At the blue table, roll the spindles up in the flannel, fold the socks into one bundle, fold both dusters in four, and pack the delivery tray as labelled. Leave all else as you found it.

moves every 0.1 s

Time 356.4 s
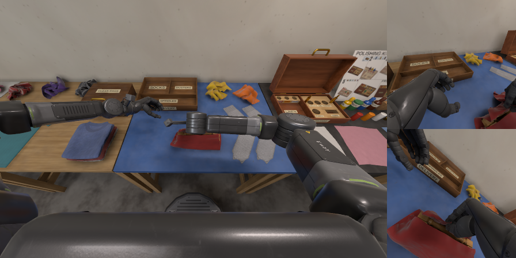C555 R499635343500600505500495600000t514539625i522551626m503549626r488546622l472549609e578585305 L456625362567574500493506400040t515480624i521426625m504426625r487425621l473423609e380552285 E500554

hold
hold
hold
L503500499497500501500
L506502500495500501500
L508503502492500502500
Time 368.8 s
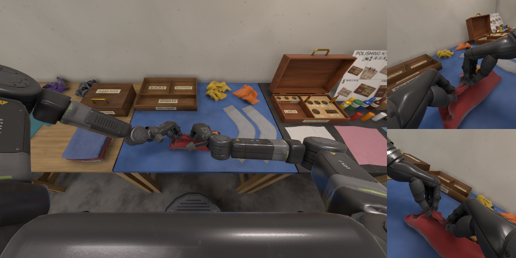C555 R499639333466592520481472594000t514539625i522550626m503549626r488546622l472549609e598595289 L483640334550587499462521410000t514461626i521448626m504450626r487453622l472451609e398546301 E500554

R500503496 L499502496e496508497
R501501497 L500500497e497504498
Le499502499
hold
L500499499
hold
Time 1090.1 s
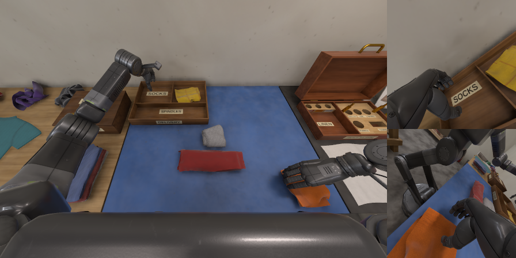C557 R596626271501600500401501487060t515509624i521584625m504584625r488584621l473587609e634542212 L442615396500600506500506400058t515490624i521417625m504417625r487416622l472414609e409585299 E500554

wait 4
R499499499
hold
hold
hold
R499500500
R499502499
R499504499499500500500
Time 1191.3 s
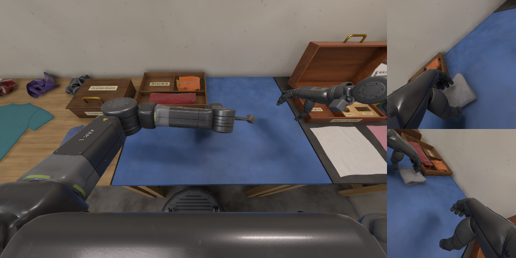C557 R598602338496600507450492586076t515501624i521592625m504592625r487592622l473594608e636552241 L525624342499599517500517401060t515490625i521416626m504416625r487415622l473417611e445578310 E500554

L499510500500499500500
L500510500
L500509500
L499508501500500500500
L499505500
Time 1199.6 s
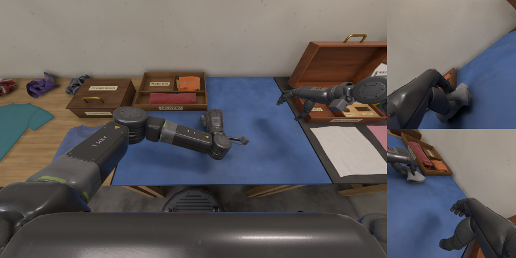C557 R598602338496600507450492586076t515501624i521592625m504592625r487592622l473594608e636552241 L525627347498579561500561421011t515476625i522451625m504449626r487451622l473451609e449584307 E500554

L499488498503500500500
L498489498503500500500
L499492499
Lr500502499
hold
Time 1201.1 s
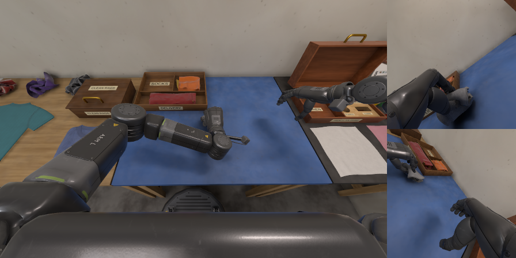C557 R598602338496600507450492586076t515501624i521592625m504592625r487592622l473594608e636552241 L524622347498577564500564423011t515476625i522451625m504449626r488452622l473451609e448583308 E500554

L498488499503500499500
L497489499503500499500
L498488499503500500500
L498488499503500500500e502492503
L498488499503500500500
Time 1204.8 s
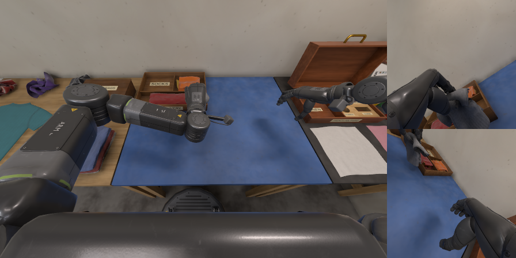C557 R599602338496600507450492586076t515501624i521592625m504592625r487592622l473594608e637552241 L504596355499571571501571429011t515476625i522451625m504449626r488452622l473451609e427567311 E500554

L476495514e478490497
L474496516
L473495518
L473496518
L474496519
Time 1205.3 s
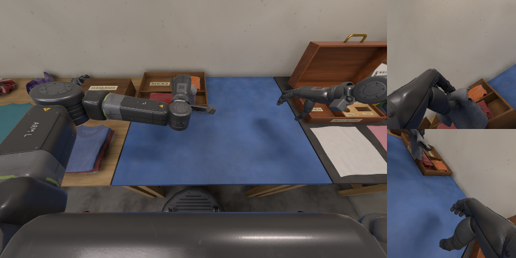C557 R599602338496600507450492586076t515501624i521592625m504592625r487592622l473594608e637552241 L492594364499571571501571429011t515476625i522451625m504449626r488452622l473451609e414563308 E500554

L474496519e479492492
L474497519e483490493
L475498520e484492493
L477499519e486497493
L477498519
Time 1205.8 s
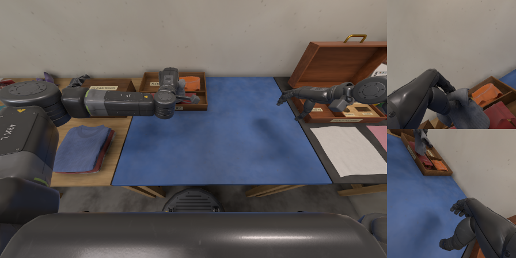C557 R599602338496600507450492586076t515501624i521592625m504592625r487592622l473594608e637552241 L478594376499571571501571429011t515476625i522451625m504449626r488452622l473451609e404560304 E500554

L478498519500500500500
L479499520
L479499520
L479499520e493496496
L479500521e495497497
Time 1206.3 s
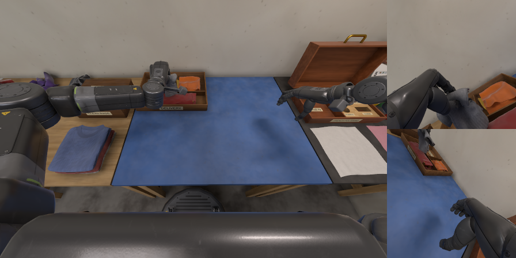C557 R599602338496600507450492586076t515501624i521592625m504592625r487592622l473594608e637552241 L467594387499571571500571429011t515476625i522451625m504449626r488452622l473451609e399559300 E500554

L479500522e495497497
L479501521
L480500521
L482500521
L483500521
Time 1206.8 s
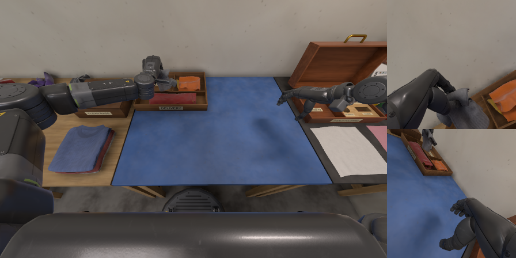C557 R599602338496600507450492586076t515501624i521592625m504592625r487592622l473594608e637552241 L457595399499571571501571429011t515476625i522451625m504449626r488452622l473451609e397558299 E500554

L484501521
L486501521e506499504
L488501520
L490500518
L492503517
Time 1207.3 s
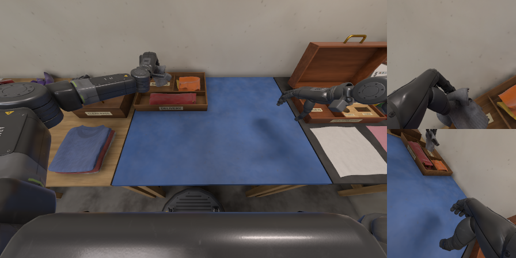C557 R599603338496600507450492586076t515501624i521592625m504592625r487592622l473594608e637552241 L451596410499571570500571429011t515476625i522451625m504449626r488452622l473451609e400559301 E500554

L493503517
L493505517
L494507516
L494509515
L495510515e515506507
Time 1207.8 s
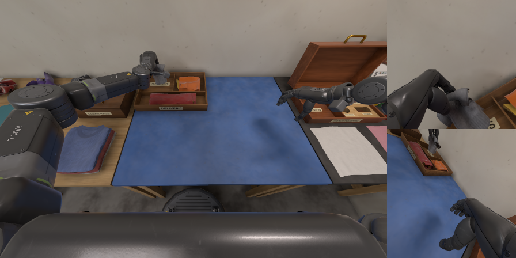C557 R599603338496600507450492586076t515501624i521592625m504592625r487592622l473594608e637552241 L448600419499571570500570429011t515476625i522451625m504449626r488452622l473451609e406563304 E500554

L495511515
L496512515
L497513515
L498512513
L499507507
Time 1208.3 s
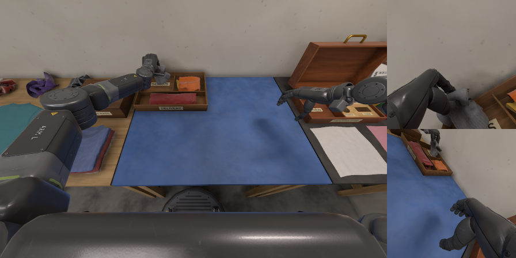C557 R599603338496600507450492586076t515501624i521592625m504592625r487592622l473594608e637552241 L447608428499571570500570429011t515476625i522451625m504449626r488452622l473451609e416568307 E500554

hold
hold
hold
hold
hold
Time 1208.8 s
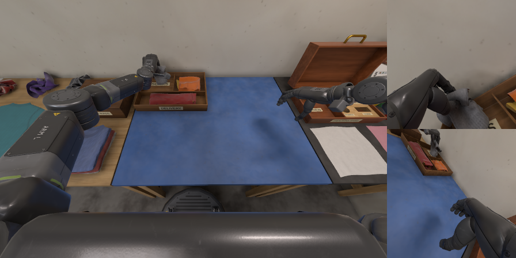C557 R599602338496600507450492586076t515501624i521592625m504592625r487592622l473594608e637552241 L447608428499571571501571429011t515476625i522451625m504449626r488452622l473451609e417569307 E500554

hold
hold
hold
hold
hold
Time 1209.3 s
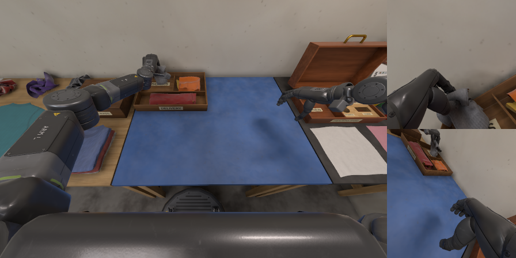C557 R599603338496600507450492586076t515501624i521592625m504592625r487592622l473594608e637552241 L447608428499571571501571429011t515476625i522451625m504449626r488452622l473451609e417569307 E500554

hold
hold
L499500498503500500500
L499501497507500500500
L499502496508500500500
L499502496508500500500
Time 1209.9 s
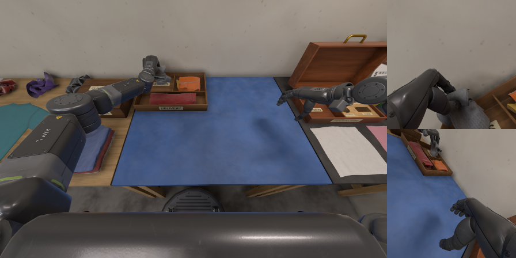C557 R599603338496600507450492586076t515501624i521592625m504592625r487592622l473594608e637552241 L447608427499567575500575433011t515476625i522451625m504449626r488452622l473451609e416572306 E500554

L499502495509500500500
L499503494508500500500
L499503494
L499502494
L500503493
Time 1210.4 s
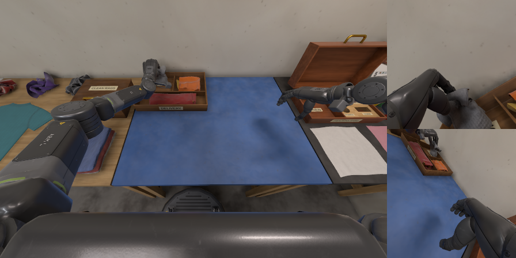C557 R599603338496600507450492586076t515501624i521592625m504592625r487592622l473594608e637552241 L447610425499558582500582442011t515476625i522451625m504449626r488452622l473451609e415577304 E500554

L500505492
L499505492499500500500
L499505492
L499505492498500500500
L500506493496500500500
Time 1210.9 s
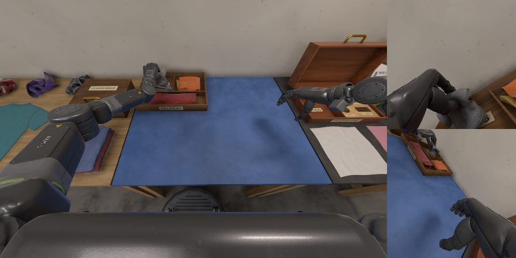C557 R599603338496600507450492586076t515501624i521592625m504592625r487592622l473594608e637552241 L447613421499560580500580440011t515476625i522451625m504449626r488452622l473451609e412578303 E500554

L499506494494500500500e495494500
L499506494494500500500e495494501
L498507494495500500500e496496500
L499508494495500500500
L499504496
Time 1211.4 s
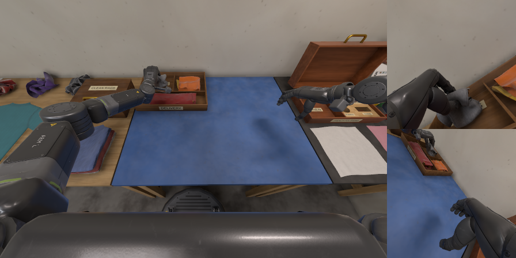C557 R599602338496600507450492586076t515501624i521592625m504592625r487592622l473594608e637552241 L447618418499567574500574433011t515476625i522451625m504449626r488452622l473451609e410576303 E500554

hold
hold
hold
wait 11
L499503499497500500500
L499507500494500500500
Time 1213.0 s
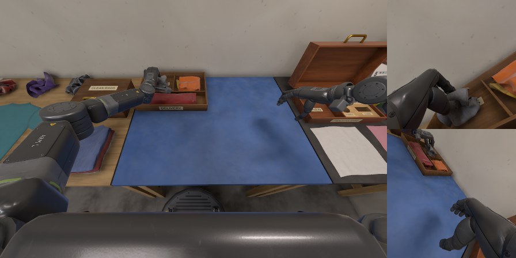C557 R599602338496600507450492586076t515501624i521592625m504592625r487592622l473594608e637552241 L447620418499570571500571430011t515476625i522451625m504449626r488452622l473451609e410576303 E500554

L500508500493500500500
L500508500493500500500
L499508500493500500500
L499507500493500499500
L499506501493500499500
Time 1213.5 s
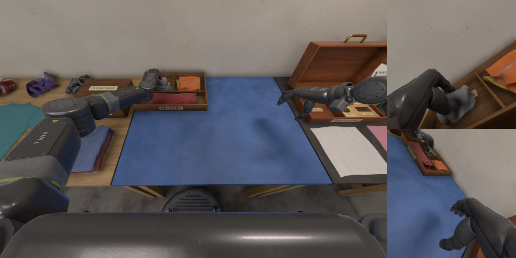C557 R599602338496600507450492586076t515501624i521592625m504592625r487592622l473594608e637552241 L447625418499579561501561421011t515476625i522451625m504449626r488453621l473451609e412574304 E500554

L499506501494500500500
L499507502494500500500
L499507502495500500500
L499503501497500500500m500505498
hold
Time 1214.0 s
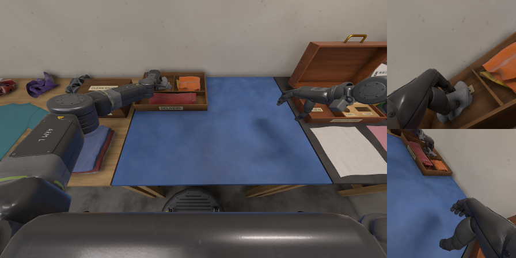C557 R599602338496600507450492586076t515501624i521592625m504592625r487592622l473594608e637552241 L447628419499584554500554416011t515476625i522451625m504450626r488453621l473451609e416572306 E500554

hold
Lt501480496
hold
L499501500m500505498
L499503500499500500500t501480495m500506498
L499504500
L498504501499500500500t501479495
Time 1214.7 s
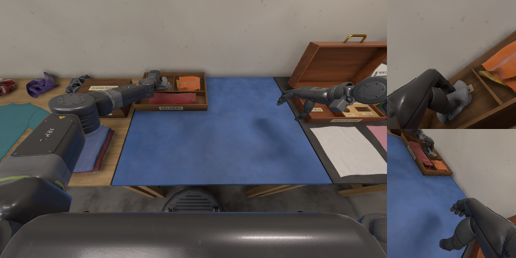C557 R599602338496600507450492586076t515501624i521592625m504592625r487592622l473594608e637552241 L447629419499584554500554416010t515476626i522451625m503450626r488453621l473451609e417572307 E500554

L498505501499500500500
L498505500498500500500
L499499499500500500500
hold
L498500500500500500500m501506497
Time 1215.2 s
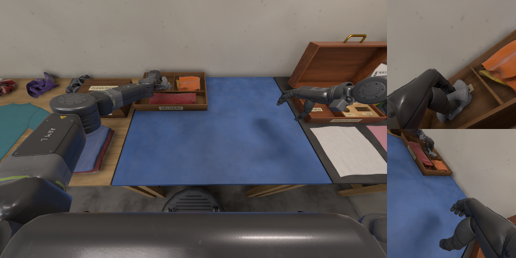C557 R599602338496600507450492586076t515501624i521592625m504592625r487592622l473594608e637552241 L447629420499585553500553415010t515476626i522451625m503450626r488453621l473451609e417572307 E500554

hold
hold
hold
L499503495498500501500r500500499
L499506492495499501500t501486497i499499500m501497499r499493501l498493501
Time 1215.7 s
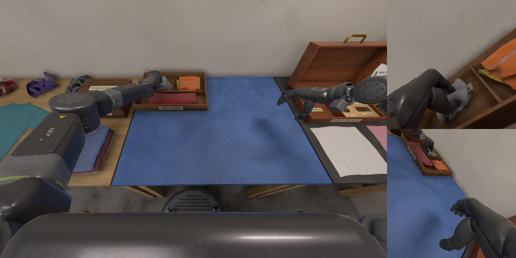C557 R599602338496600507450492586076t515501624i521592625m504592625r487592622l473594608e637552241 L447630419498586551500551414010t515476626i522451625m503450626r488452621l473451609e417571307 E500554

L499505493491499501500t500499498i500483502m501484500r499480502l497482502
L499503495488500500500t500508498i500475501m501475499r499472501l498473500
L499501497488500500500t500512499i499475498r500478499l501479499
L499499498490500500500t500512500i499480497m501484499r501489499l502488499
L499498498491500500500t500507500i499486497m500490499r501494499l502492499
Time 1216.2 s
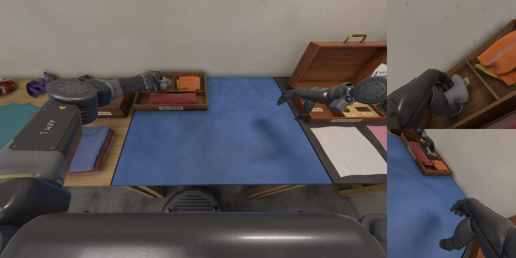C557 R599602338496600507450492586076t515501624i521592625m504592625r487592622l473594608e637552241 L447631416498594534500534406047t515483624i521421625m504423625r487424622l472423610e420564310 E500554

L499498497492500500500i500496499m500496500
L499498497493500500500t500503500i500502501m499500500
L499497497494500500500t500502500m500502500
L500498497495500500500t500498500i500500501m500499500r500501500l500502500
L500498497496500500500t500492500i500501500m500501500r500503500l500503500e505496502
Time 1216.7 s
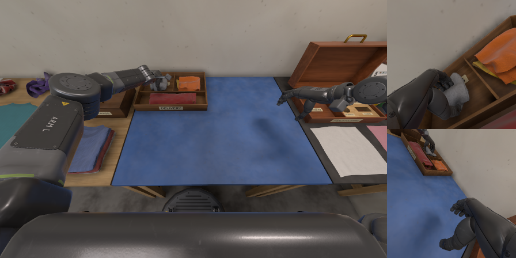C557 R599602338496600507450492586076t515501624i521592625m504592625r487592622l473594608e637552241 L447631415498597523500523403051t515486624i520419625m504420625r488422621l473420609e423560311 E500554

L499498497496500499500t500487499i500504500m500502500
L499498497496500499500t501486498i500506500m500503500
L499499497497499500500m500503500r500502500l500502500
L500499497497500500500t500497500i500503500m500503500r500504500l500504500
L500498497497500500500t500501501m500503500r500504500l500505500
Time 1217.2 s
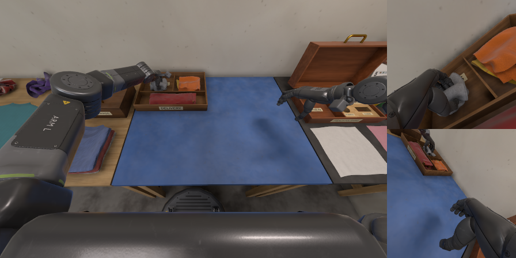C557 R599602338496600507450492586076t515501624i521592625m504592625r487592622l473594608e637552241 L447631414498599517500517401033t516472623i520425625m504424625r488426621l473424609e424560311 E500554

L499499496498500500500t499503501r500504500
L499499497499500500500m500502500r500503500l500503500
hold
Lt500502500
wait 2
Lt500502501i501499500m500500501l500499500
Lt500505501i501497500m500498500r500495500l500495500
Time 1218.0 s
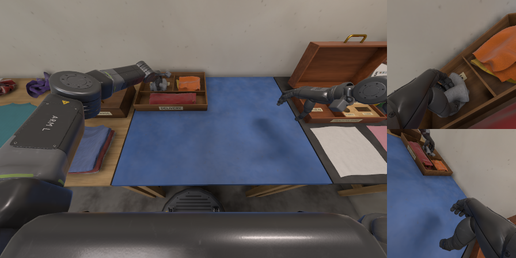C557 R599602338496600507450492586076t515501624i521592625m504592625r487592622l473594608e637552241 L447631413498599515500515401036t515476624i520425625m504426625r488430621l473428609e424559311 E500554

L499498499t500509501i500495500m500495500r500491500l500492500
L499498499499500500500t500509500m500495500r500490500l500491500
L499498498i500497500m500495500
L499498498m500498500
L499497499l500499500
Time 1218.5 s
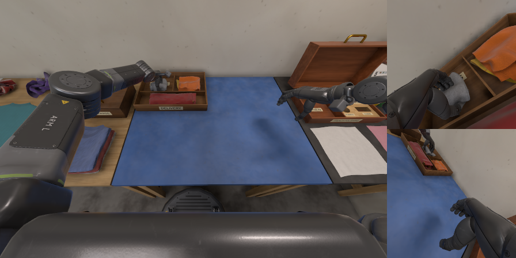C557 R599602338496600507450492586076t515501624i521592625m504592625r487592622l473594608e637552241 L447630413498599514500514401051t515486624i521420625m504420625r488420621l473418609e424559311 E500554

L499497499
L500496498
L499495498
L499495498
L499495498
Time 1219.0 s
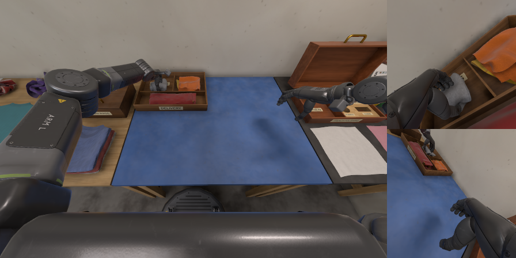C557 R599602338496600507450492586076t515501624i521592625m504592625r487592622l473594608e637552241 L447629412498599514500514401052t515487624i521420625m504419625r488419621l473417609e423558311 E500554

L499494497
L499492497
L499491497
L499491497
L499491496499500499500
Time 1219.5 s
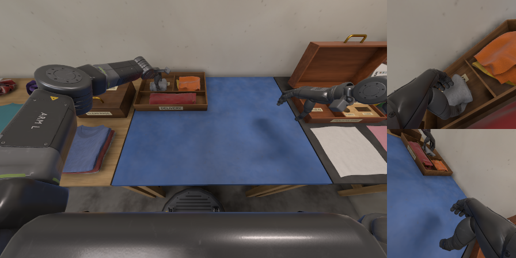C557 R599602338496600507450492586076t515501624i521592625m504592625r487592622l473594608e637552241 L447625412498599514500514401052t515487624i521420625m504419625r488419621l473417609e421555311 E500554

L499490496
L500489496
L500488495
L500486493e494486498
L500484493e493485497
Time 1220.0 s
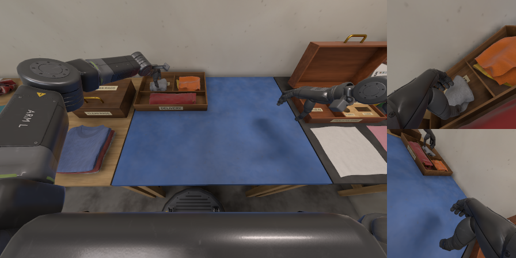C557 R599602338496600507450492586076t515501624i521592625m504592625r487592622l473594608e637552241 L447620409499599514500514401052t515487624i521420625m504419625r488419621l473417609e418550310 E500554

L501484493500500499500e493487497
L501484492e492489497
L501482492e492486495
L501483492
L501489494
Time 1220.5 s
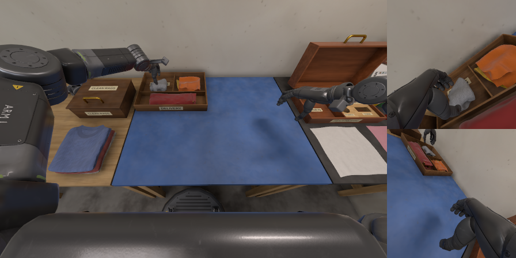C557 R599602338496600507450492586076t515501624i521592625m504592625r487592622l473594608e637552241 L449611406499599514500514401052t515487624i521420625m504419625r488419621l473417609e414543308 E500554

L499496497
hold
hold
R499497498t500498500i500502500m500502500r500502500l500502499 L499492487500501499500t500503500i500497500m500498500r500497500l500497500
R499496496500501500500t500492500i500508500m500508500r500508500l500506497 L499486474500502499500t500508500i500492500m500492500r500492500l500494500
